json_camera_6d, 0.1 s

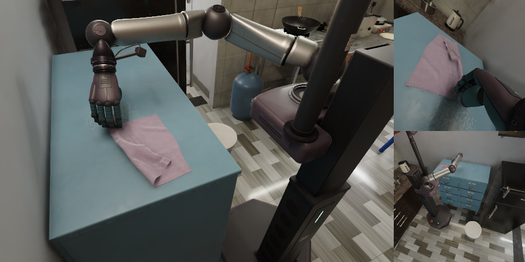R -231 -29 684, -5 79 62, 21 61 -76, 0, tips 18 49 121, 22 61 126, 4 57 125, -13 61 121, -28 62 110. Camera 1575, 2 -75 -66
{"arm": {"position": [-0.231, -0.029, 0.684], "rotation": [0.976, -0.094, 0.196, 0.212, 0.610, -0.764], "gripper": 0.000, "thumb": [0.018, 0.049, 0.121], "index": [0.022, 0.061, 0.126], "middle": [0.004, 0.057, 0.125], "ring": [-0.013, 0.061, 0.121], "little": [-0.028, 0.062, 0.110]}}

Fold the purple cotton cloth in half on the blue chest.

{"arm": {"position": [-0.233, -0.041, 0.672], "rotation": [0.976, -0.094, 0.196, 0.212, 0.610, -0.764], "gripper": 0.000, "thumb": [0.019, 0.051, 0.121], "index": [0.021, 0.058, 0.125], "middle": [0.004, 0.057, 0.125], "ring": [-0.013, 0.060, 0.121], "little": [-0.028, 0.062, 0.110]}}
